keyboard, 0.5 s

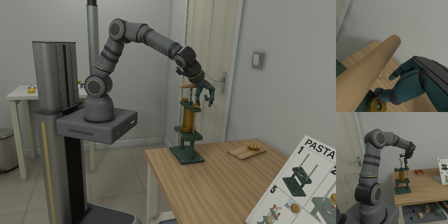R 162 251 929, 0 100 1, 95 0 32, 18, tips 24 19 104, 12 63 106, 5 36 62. Base. Camera 503, 1 30 95, 100 -5 0

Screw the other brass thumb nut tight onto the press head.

> a26 f1 w4 z2 thumb -7 -5 0
